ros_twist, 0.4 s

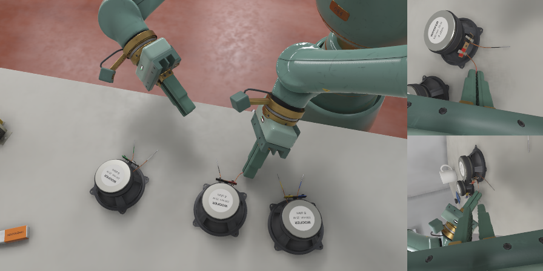R 609 63 96, -12 90 -41, 14 -40 -91, 11. L 559 208 24, 57 22 -79, -41 -75 -51, 1. Camera 760 391 631, -24 -42 -87, -85 53 -3

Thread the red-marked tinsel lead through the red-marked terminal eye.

right_twist: {linear: {x: 0.000, y: 0.000, z: 0.000}, angular: {x: 0.00, y: 0.00, z: 0.00}}
right_gripper: {position: 0.011}
left_twist: {linear: {x: 0.005, y: 0.005, z: 0.005}, angular: {x: 0.26, y: -0.01, z: -0.63}}
left_gripper: {position: 0.005}
